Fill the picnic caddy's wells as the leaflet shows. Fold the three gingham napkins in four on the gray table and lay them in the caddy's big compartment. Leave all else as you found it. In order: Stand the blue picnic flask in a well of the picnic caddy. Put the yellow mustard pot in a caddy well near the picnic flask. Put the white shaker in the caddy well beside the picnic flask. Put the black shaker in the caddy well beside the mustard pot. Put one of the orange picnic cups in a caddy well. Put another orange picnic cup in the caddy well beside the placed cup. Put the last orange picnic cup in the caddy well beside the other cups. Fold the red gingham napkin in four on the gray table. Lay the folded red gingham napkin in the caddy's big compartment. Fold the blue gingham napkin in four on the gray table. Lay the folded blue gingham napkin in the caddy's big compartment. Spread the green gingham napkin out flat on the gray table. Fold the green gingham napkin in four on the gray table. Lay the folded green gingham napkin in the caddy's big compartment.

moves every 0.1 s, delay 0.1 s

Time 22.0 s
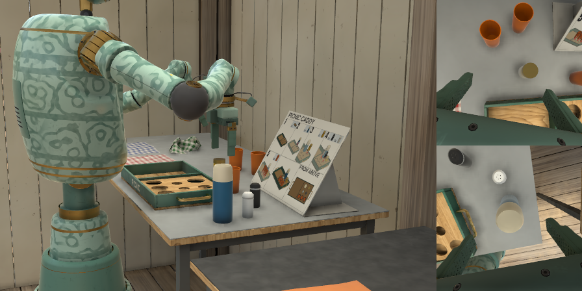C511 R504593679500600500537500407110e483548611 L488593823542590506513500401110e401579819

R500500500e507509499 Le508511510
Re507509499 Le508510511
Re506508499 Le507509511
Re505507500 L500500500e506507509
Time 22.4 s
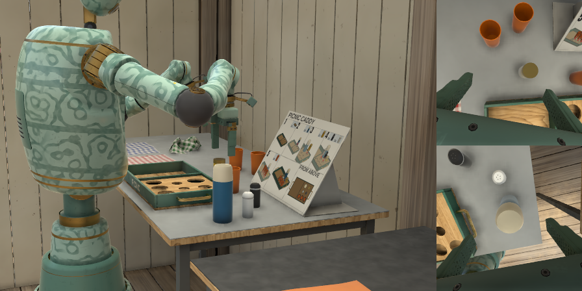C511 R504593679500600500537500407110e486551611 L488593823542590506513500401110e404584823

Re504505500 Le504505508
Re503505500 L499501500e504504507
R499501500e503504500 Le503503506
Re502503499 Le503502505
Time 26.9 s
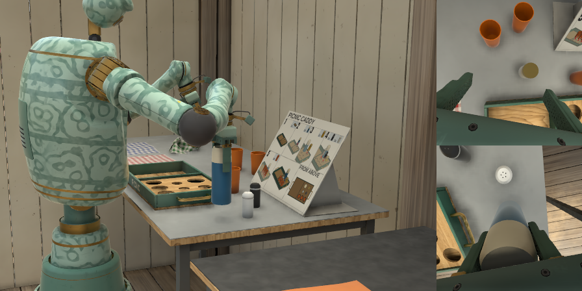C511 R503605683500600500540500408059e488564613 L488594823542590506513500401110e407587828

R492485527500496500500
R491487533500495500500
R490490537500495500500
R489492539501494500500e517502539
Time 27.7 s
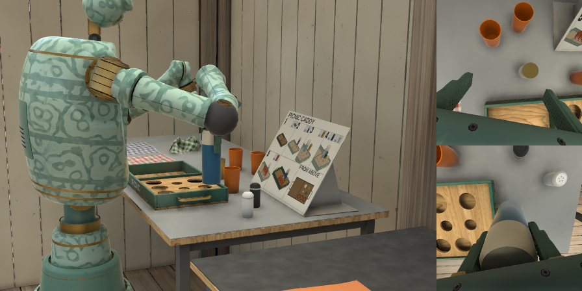C511 R495599713500600500554500416059e502562641 L488594823542590506513500401110e407587828

R488498547501492500500
R488498547501492500500e500503550
R488498546500492500500e497505548
R488498544501493500500
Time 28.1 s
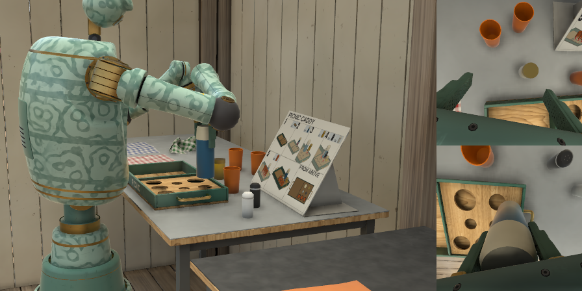C511 R490599733500600500563500423059e504562662 L488594823542590506513500401110e407587828

R489498539501494500500
R490499533501495500500
R491502529500495500500e490506529
R492506526500496500500e488510526
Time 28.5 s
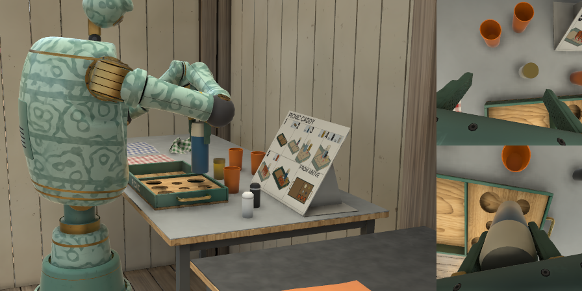C511 R485599749500600500570500429059e501563679 L488594823542590506513500401110e407587828

R492510524501497500500
R494512521501498500500
R495511515501498500500
R497508510
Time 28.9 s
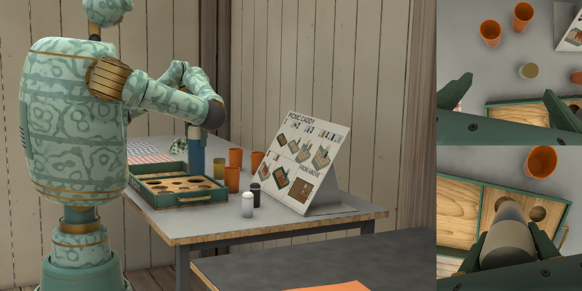C511 R482604759500600500573500432059e495567690 L488594823542590506513500401110e407587828

R498504504
R499500501500500500500
hold
hold
R499501499
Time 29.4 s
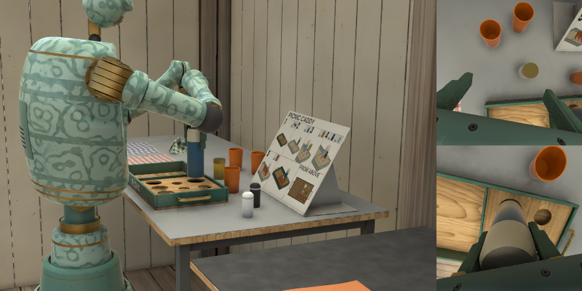C511 R481606761500600500574500432059e493569692 L488594823542590506513500401110e407587828

R499504498
R500506498
R500506499
R499506500
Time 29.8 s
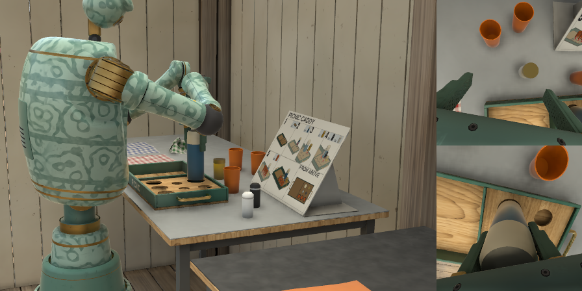C511 R481608760500600500574500432059e493571691 L488594823542590506513500401110e407587828

R499505500
R499504500
R500502500
R500500500
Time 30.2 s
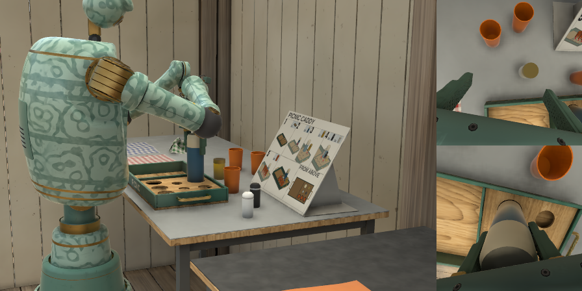C511 R481611760500600500574500432059e492573691 L488594823542590506513500401110e407587828

hold
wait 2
R499500499
R499503499e496506500
R500506499
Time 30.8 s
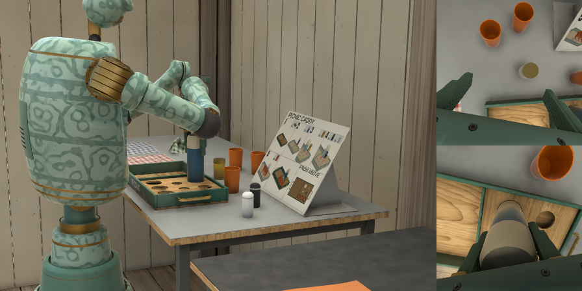C511 R481612760500600500574500432059e491573691 L488594823542590506513500401110e407587828

R499508500
R500508500
R499508500
R500506499
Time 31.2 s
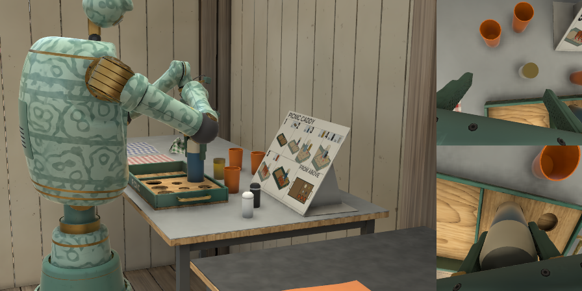C511 R481616760500600500574500432059e489577691 L488594823542590506513500401110e407587828

R499504499
hold
hold
hold
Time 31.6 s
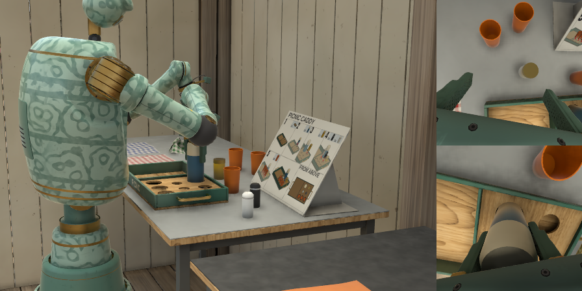C511 R481618760500600500574500432059e488579690 L488594823542590506513500401110e407587828

hold
hold
hold
R500500500500500500526
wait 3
R500498500
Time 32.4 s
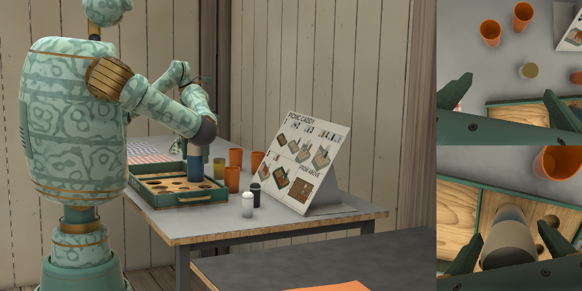C511 R481618760500600500574500432085e488579690 L487594823542590506513500401110e407587828

R499491499
R499482499
R500470499
R500463499e513472504
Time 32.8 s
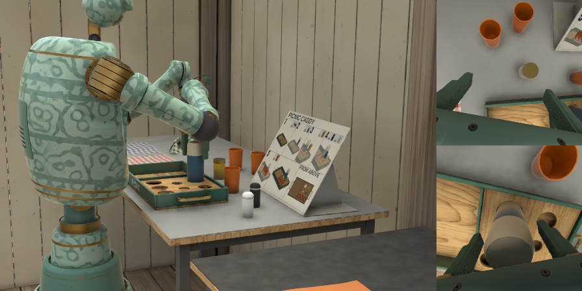C511 R481613760500600500574500432085e490576691 L488594823542590506513500401110e407587828

R500463499e511472504
R500469498e510475502
R502477493500501499500e510481495
R506485486501503499494
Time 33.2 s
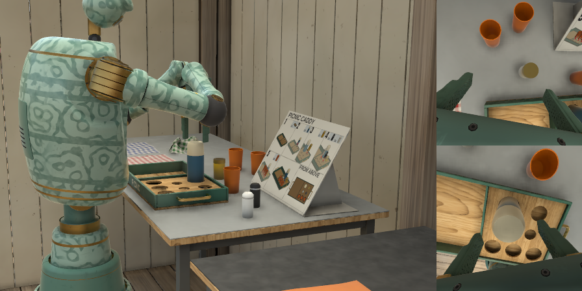C511 R482598760500600501574500432085e495564692 L487594823542590506513500401110e407587828

R510489477502505498500
R513491469503506497496 L500500499500500501500
R514493466503506497500e511499463 L501500498
R515496466503506497500 L502501497500501502495
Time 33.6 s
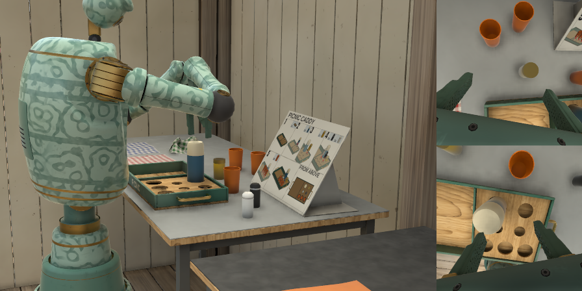C511 R486594749504600504568500427075e501560682 L488594823542591505513500401110e407587828

R514499467503506496500 L504503494499501504500
R514501467503506496495 L507505492499501506495
R515502467503506496500e502507463 L509506491500502507500
R516503466503506496497e498510462 L509506489499502508494
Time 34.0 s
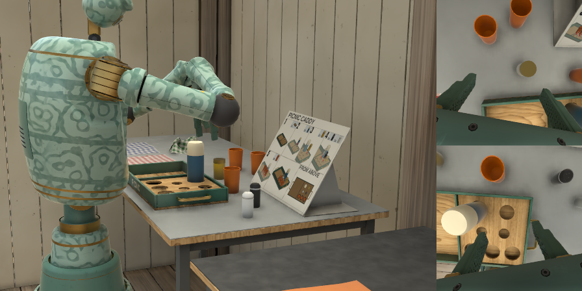C511 R493593735510599509562501421070e504561666 L490596821536593504511500401100e410585828

R516505465503506495500e496511460 L510507488499502509500
R517505464503505494497e493511459 L511508488499503509494
R517507464503505494500e490512459 L511510487499503509500e520488496
R517507465503506494500e486512460 L511509488500502509495e519485497
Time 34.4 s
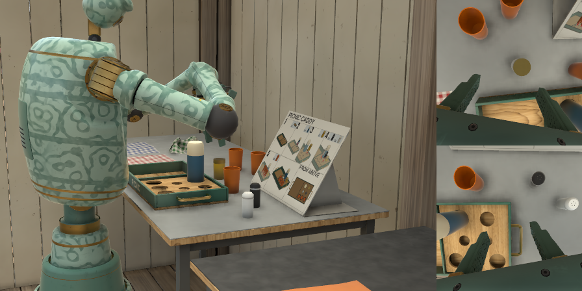C511 R500595720519597513555500417064e502566649 L495599816523597501507500400088e419582827

R516508467503506495500 L510509489500502509500
R515509467503505495497 L509510490500502508497
R515510469502504495500 L507510491499501506500
R514510471502504495500 L505510493499501505500e510495495
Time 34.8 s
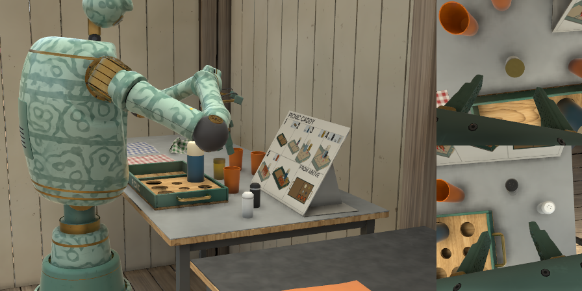C511 R507599706527595516548501412061e495571631 L499604811510600500504500400080e427577824

R512510475502504495500 L504510496500500504500e508497495
R511511477502504496500 L504511497500500503497
R511515479501504497500 L503513497500500503500
R510518480501504497500e480509481 L503514498500500503500
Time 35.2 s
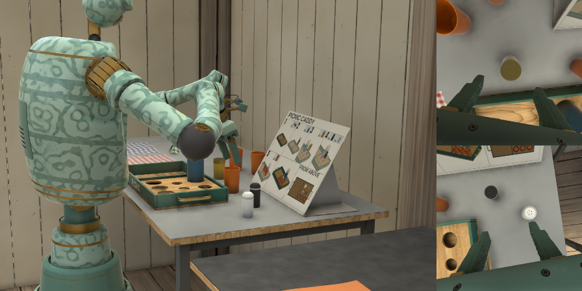C511 R513604695534593517543500410061e487574619 L501609809504600500504499400077e431576821

R509521482501503497500 L502514498500500503500
R508523484501503497500 L501513498
R506519487 L501509498500500501500
R503513492501501498500 L501506499
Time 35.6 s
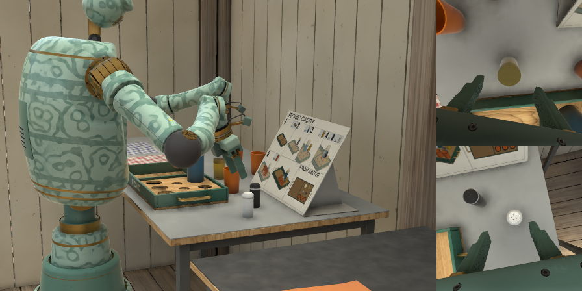C511 R517613688538591516539500408061e479577611 L502615809500600500504500400077e433578818

R502507496
hold
hold
hold
L499505500500500500497
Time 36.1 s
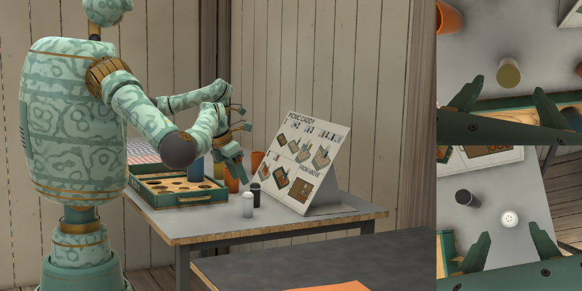C511 R517616686539590517539500408061e476577609 L503616808500600499504500400077e433579817

L499511500500500500496
L499518500
L499522500500500500497
L500525500
